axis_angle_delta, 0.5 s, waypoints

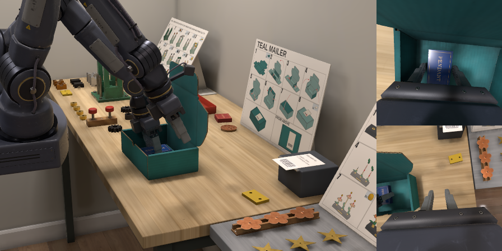R 419 -380 162, 44 0 -90, 1 -100 0, 28. L 425 -104 20, 24 2 -97, 8 -100 0, 68. Base. Camera -16 -1617 640, 32 89 -33, 94 -34 0

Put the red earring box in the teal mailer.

right position: 0.0 0.1 0.0
left position: -0.1 0.2 5.6; rotation: -0.48 -0.63 -0.60 0.1
base: 0.0 0.1 0.0
